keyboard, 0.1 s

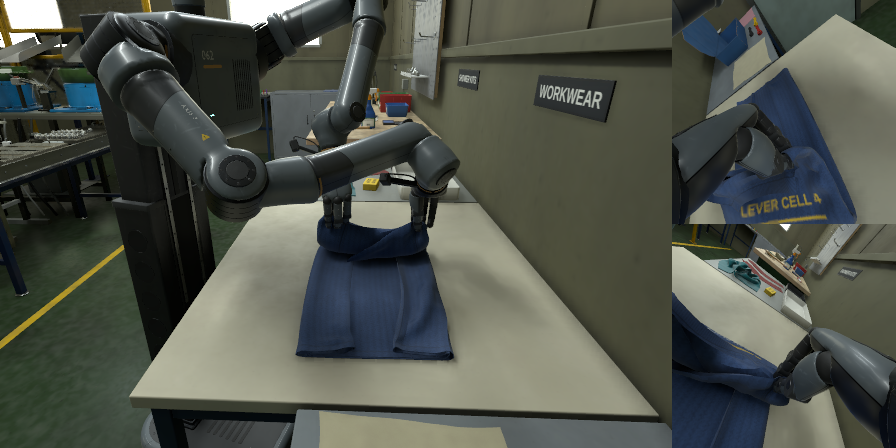R 186 344 828, 1 98 17, 22 -17 96, 0, tips 15 35 124, 23 47 124, 6 52 125, -13 47 121. L -13 346 841, 1 98 21, -14 -21 97, 1, tips 15 -35 124, 24 -50 125, 6 -54 125, -13 -48 121. Base. Camera 1268, 0 39 92, 100 1 0

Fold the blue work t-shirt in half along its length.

R> a1 s9 L> a1 f1 s9 x1
